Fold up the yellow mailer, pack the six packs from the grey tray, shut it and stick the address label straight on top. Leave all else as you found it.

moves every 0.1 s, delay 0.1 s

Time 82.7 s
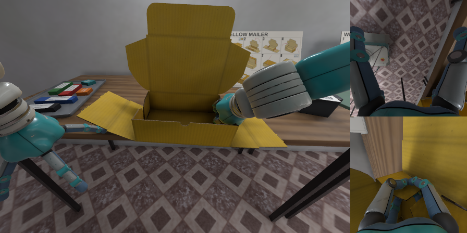C534 R538552335499568574429552452002t500494622i506500623m500509622r493500622e603484289 L439554295499598520423487562126t500594608i595500608m500405609r407500610e372478274 E502534

Rt502525480i461499454m504464464r530498475 L516481508489510501500r495500495
Rt502525480i461499454m504464464r530498475 L519484510490512501500r495500496
Rt502525480i461499453m504464464r531498474 L521487511491513501500r495500496
Rt502525480i461499453m504464464r530498475 L518491510493512500500r496500496
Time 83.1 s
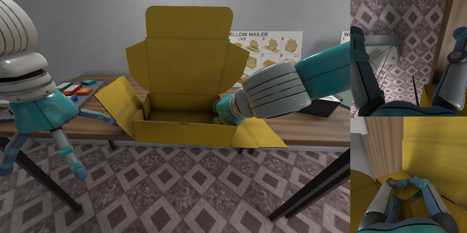C534 R538552336499568574430552452002t500494622i506500623m500509622r493500622e603484289 L446547298500600505434496575126t500594608i595500608m500405609r405500609e378473281 E502534

Rt502525480i461499453m504464464r530498475 L510495505496507500500
Rt502525480i461499453m504464464r530498475 L503497501
Rt502525480i461499453m504464464r530498475
Rt502525480i461499453m504464464r530498475
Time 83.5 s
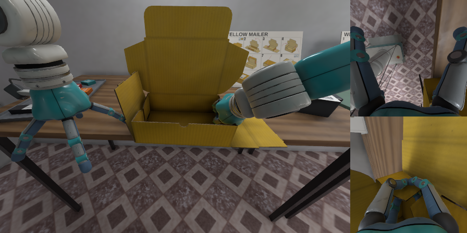C534 R538552335499568574430552451002t500494622i506500623m500509622r493500622e603484289 L450545300500600500441500580126t500594608i595500608m500405609r406500609e382472285 E502534

Rt502525480i461499453m504464464r530498475 Lt500499501i499500500m500501500r497500497
Rt502525480i461499453m504464464r530498475 L500498507500501500500t500490508i490500506m500510507r508500506
Rt502525481i461499453m504464464r530498476 L499495517500503500500t500488510i488500508m500513508r512500508
Rt502525481i461499453m504464464r530498476 L498493524500504500500t500489509i488500508m500512508r512500508
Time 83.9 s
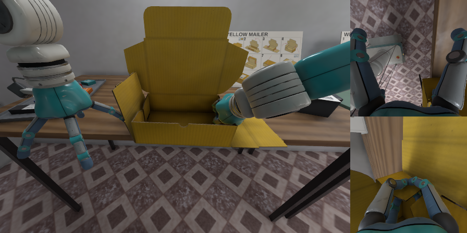C534 R538552336499568574430552451002t500494622i506500623m500509622r493500622e603484289 L450545302500600500441500581126t500590612i590500612m500410612r410500612e382472285 E502534

Rt502525481i461499453m504464464r530498476 L497493526500504500500t500488508i488500508m500511507r510500506e505494504
Rt502525481i461499453m504464464r530498476 L499494526501503498500t500488507i489500507m500510507r511500506e503493503
Rt502525480i461499453m504464464r530498476 L503495525501501494500t500488505i489500506m500510506r511500505e501497501
Rt502525480i461499453m504464464r530498476 L505495525500499492500t500491502i489500504m500511504r510500503e500502500
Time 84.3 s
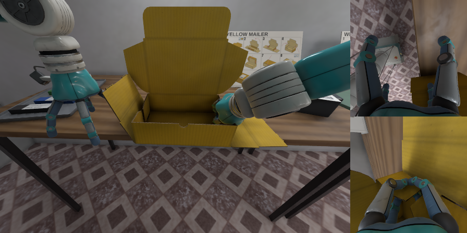C534 R538552335499568574430552451002t500494622i506500623m500509622r493500622e603484289 L449542314502600500446501584126t500575622i577500620m500422620r425500621e384469286 E502534

Rt502525480i461499453m504465464r530498476 L506496526500499492500t500494501i489500502m500513502r511500501
Rt502525480i461499452m504464464r530498476 L507496525500499491500t500497500i487500501m500512501r512500500
Rt502525480i461499452m505464464r530498476 L508496523500498491500t500498500i488500500m500511500r511500500
Rt502525480i461499452m505464464r530498476 L508495517500495493500t500496500i489500500m500510500r510500500
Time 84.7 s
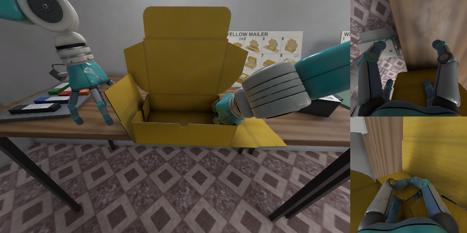C534 R538552335499568574430552451002t500494622i506500623m500509622r493500622e603484289 L452541325515599500445509583116t500567624i563500624m500437624r440500624e385471287 E502534

Rt502524480i461499452m505465464r530498476 L510494509499492495500t500491500i490500500m500510500r503500500
Rt502524480i461499452m505464464r530498476 L511493502498489497500t500490500i496500500m500503500r503500500
Rt502524480i461499452m505465464r529498476 L511493498497487499500t500490499i496500499m500503499r502500499
Rt503524481i461499452m505464464r529498477 L509494497498491499500t500493500i500500499m500499500r499500500
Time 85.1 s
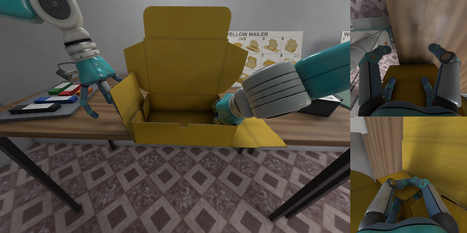C534 R538552335499568574430552451002t500494622i506500623m500509622r493500622e603484289 L457539329522598500435514574098t500558624i553500623m500446624r448500624e387472288 E502534

Rt503524481i461499452m505464464r529498477 Lt500494500i485500499m500515499r514500499
Rt503524481i461499452m505464464r529498477 L500499499500499500500t500481499i466500494m500534494r533500494
Rt503524481i461499452m505464464r529498477 Lt500469494i454500485m500547484r547500484
Rt503524481i461499452m505465464r529498477 Lt500502500i510500501m500489500r490500500
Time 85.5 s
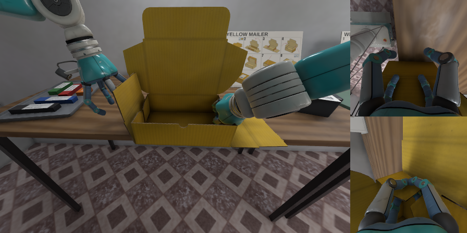C534 R538552335499568574430552451002t500494622i506500623m500509622r493500622e603484289 L458538328522597500431516570063t500543623i533500621m500467622r467500622e387472288 E502534

Rt503524481i461499452m505465464r529498477 Lm500470504
Rt503524481i461499452m505465464r529498477 Lm500456505
Rt503524481i461499452m505465464r529498477 Lt500508500m500469498
Rt503524481i461499452m505465464r529498477 L505494503500501499500m500479497
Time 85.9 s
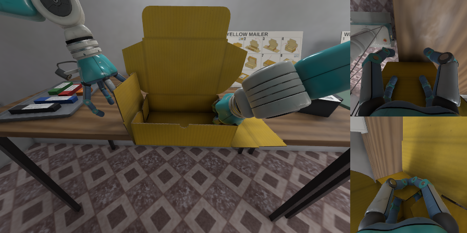C534 R537552335499568574430552451002t500494622i506500623m500509622r492500622e603484289 L458538328522597500431516570088t500549624i547500624m500448623r453500623e387472288 E502534

Rt503524481i461499452m505465464r529498477 L510489508500503497500m500488497
Rt503524481i461499452m505465464r529498478 L515486508500503499500m500495498
Rt503524481i461499452m505465464r529498478 L518486503500501502500m500500499
Rt503524481i461499452m505465464r529498478 L520489500500500505500m500503501
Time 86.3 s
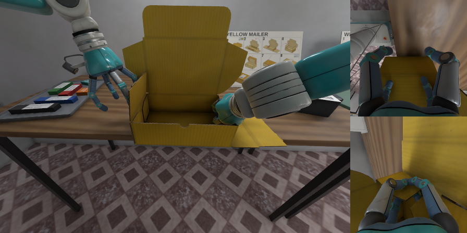C534 R537552335499568574430552451002t500494622i506500623m500509622r493500622e603484289 L463534331523597499433517573101t500550623i550500623m500436621r450500623e390471290 E502534

Rt503524481i461499452m505464464r528497478 L522494500500500507500m500504501
Rt503524481i461499452m505465464r529497478 L524500500501500508500m500503501
Rt503524481i461499452m505465464r529497478 L524505499501499509500m500503501
Rt503524481i461499451m505465463r529497477 L521511498500499509500m500502501
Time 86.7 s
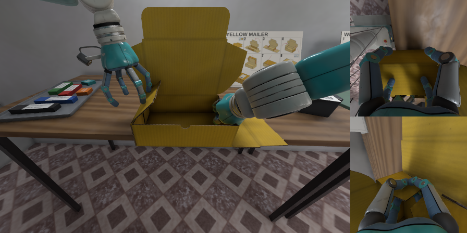C534 R538552335499568574430552451002t500494622i506500623m500509622r492500622e603484289 L472532331513599500432509573092t500551623i550500623m500444622r450500623e400469296 E502534

Rt503524481i461499451m505465463r529497477 L517515498500499510500m500502501
Rt503524481i461499451m505465463r529497477 L511519499501500508500m500503501
Rt503524481i461499451m505465464r529497478 L506521499501500505500m500503500r497500501
Rt503524481i461499451m505465464r529497478 L499522499m500503500
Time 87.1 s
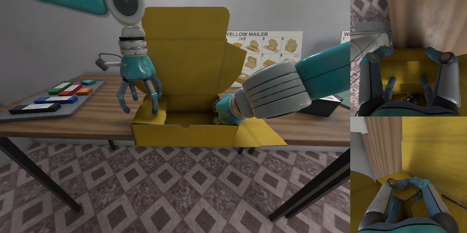C534 R537552335499568574430552451002t500494622i506500623m500509622r492500622e603484289 L478539331501600500431500573090t500551623i550500623m500447623r451500623e412471300 E502534

Rt503524481i461499451m505465464r529497478 L494521500r497500501
Rt503524481i461499451m505465464r528497478 L489519500m500502500r499500500
Rt503524481i461499451m505465464r528497478 L485518500500500501500m500503500
Rt503524481i461499451m505465464r528497478 L487512500r501500499
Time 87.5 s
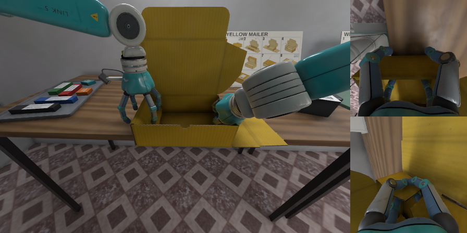C534 R537552335499568574430552451002t500494622i506500623m500509622r492500622e603484289 L475548331501600500431500573090t500551623i550500623m500447623r448500624e413475299 E502534

Rt503524481i461499451m505465464r528497478 Lm500504500r502500500
Rt503524481i461499451m505465464r528497478 Lr502500500
Rt503524481i461499451m505465464r528497478 Lr502500500
Rt503524481i461499450m505465463r528497478 Lm500504501
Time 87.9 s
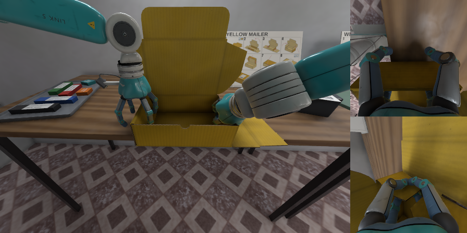C534 R537552335499568574430552451002t500494622i506500623m500509622r492500622e603484289 L473550331500600500431500572089t500551623i550500623m500448623r448500623e411477299 E502534

Rt503524481i461499450m505465463r528497478 L499500500r502500500
Rt503524482i461499451m506465464r528497479
Rt503524482i461499451m506465464r528497479 L500500499t500493500i492500500m500502500r501500500
Rt503524482i461499451m506465464r528497479 L502500499t500489500i488500500m500501500r500500501
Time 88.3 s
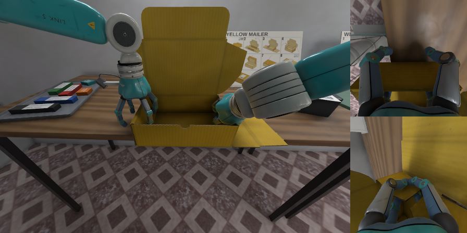C534 R537552335499568574430552451002t500494622i506500623m500509622r492500622e603484289 L473550331500600500431500572089t500550623i550500623m500448623r449500623e411477299 E502534

Rt503524481i461499450m506465463r528497478 L505500498r499500500
Rt503524481i461499450m506465463r528497478 L505499498500499500500t500490500i488500500r499500500
Rt503524481i461499450m506465463r528497478 L505499498t500488500i488500500
Rt503524482i461499451m506465464r528497479 L505499498t500488500i488500500
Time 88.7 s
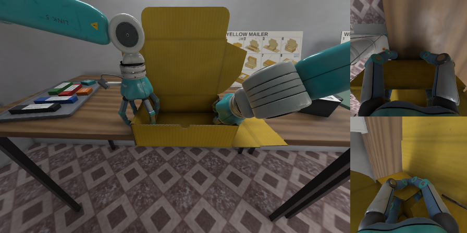C534 R537552335499568574430552451002t500494622i506500623m500509622r492500622e603484289 L474550330500600500430500572076t500538623i537500623m500449623r448500623e412477299 E502534

Rt503524482i461499451m506465464r528497479 L504499498t500487500i487500500
Rt503524482i461499451m506465464r528497479 Lt500490500m500501500
Rt503524481i461499450m506465464r528497479 Lt500496498i493500497m500511500r510500500
Rt503524481i461499450m506465464r528497479 Lt500500498
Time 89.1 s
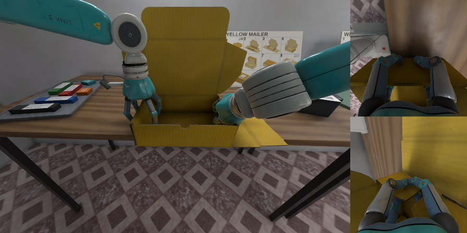C534 R538552335499568574430552451002t500494622i506500623m500509622r492500622e603484289 L476550330500600500430500572061t500523623i524500624m500449623r448500623e413477299 E502534

Rt503524481i461499450m506465463r528497479 Lt500496498i493500497m500515499r515500499
Rt503524481i461499450m506465463r527497479
Rt503524481i461499450m506465463r527497479
Rt503524481i461499450m506465463r527497479 L500499500t500496499i494500498m500509499r507500499
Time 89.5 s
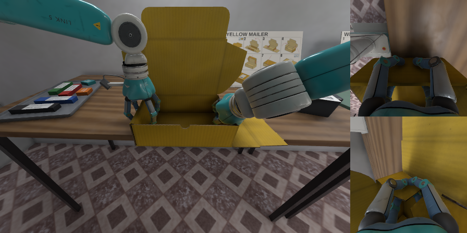C534 R538552335499568574430552451002t500494622i506500623m500509622r492500622e603484289 L476550329500600500430500572047t500520621i519500621m500460623r460500623e413477299 E502534

Rt503524481i461499450m506465463r527497479 Lt500495499i492500498m500510499r508500499
Rt503524481i461499450m506465463r527497479 Lt500494499i490500497m500510499r509500499
Rt503524482i461499450m506465464r527497480 Lt500492498i488500496m500510498r508500499
Rt503524482i461499450m506465464r527497480 Lt500491497i486500495m500511498r508500499
